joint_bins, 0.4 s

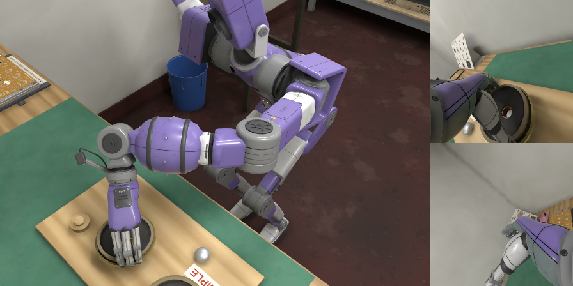R joints 53 121 47 127 -104 72 -22, 468 -234 473, 89 45 -9, 45 -89 -4, 96, tips 15 -12 123, 21 106 124, 4 106 125, -13 107 122. L joints 145 20 -98 69 67 -100 102, 694 150 81, 2 -1 -100, -54 -84 -1, 96, tips 15 20 118, 22 -114 118, 4 -116 119, -13 -112 119. Torso joints 182. Base. Camera 874 630 863, -48 -50 -72, -72 69 0

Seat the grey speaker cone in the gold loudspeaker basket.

128 128 128 129 127 128 129 255 128 128 128 128 128 128 128 128 128 128 128 128 129 125 124 125 131 131 128 255 128 128 128 128 128 128 128 128 128 128 129 129 129 128 128 128
